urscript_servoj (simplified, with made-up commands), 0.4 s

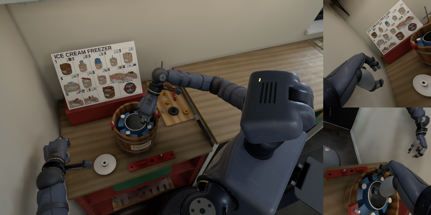R joints 57 30 -54 97 90 -82 -49, 485 -45 239, 5 4 -100, -25 97 2, 28, tips 15 25 124, 24 68 125, 6 68 125, -10 40 66, -21 39 59. L joints 81 75 -86 103 92 -29 -7, 590 314 296, 29 -18 -94, -80 49 -34, 32, tips 14 -24 124, 24 -70 125, 6 -71 125, -10 -40 66, -21 -39 60. Torso joints 723. Base. Camera 105 395 1063, 36 -51 -78, -77 -64 6
right: servoj([1.0033, 0.5212, -0.9341, 1.6946, 1.5741, -1.4361, -0.8586])
right: rq_move(181)
right: set_thumb([0.015, 0.025, 0.124])
right: set_index([0.024, 0.068, 0.125])
right: set_middle([0.006, 0.068, 0.125])
right: set_ring([-0.010, 0.040, 0.066])
right: set_little([-0.021, 0.039, 0.059])
left: servoj([1.4109, 1.3090, -1.5011, 1.7940, 1.6140, -0.5047, -0.1242])
left: rq_move(170)
left: set_thumb([0.014, -0.024, 0.124])
left: set_index([0.024, -0.070, 0.125])
left: set_middle([0.006, -0.071, 0.125])
left: set_ring([-0.010, -0.040, 0.066])
left: set_little([-0.021, -0.039, 0.060])
set_torso([0.723])
set_base([0.000, 0.000, 0.0000])

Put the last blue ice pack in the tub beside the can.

right: servoj([0.9207, 0.5431, -0.9790, 1.6624, 1.5355, -1.3535, -0.9495])
right: rq_move(168)
right: set_thumb([0.015, 0.023, 0.124])
right: set_index([0.024, 0.071, 0.125])
right: set_middle([0.006, 0.071, 0.125])
right: set_little([-0.020, 0.039, 0.059])
left: servoj([1.4102, 1.3096, -1.5013, 1.7938, 1.6150, -0.5035, -0.1258])
left: set_thumb([0.015, -0.024, 0.124])
left: set_index([0.024, -0.071, 0.125])
left: set_little([-0.022, -0.039, 0.059])
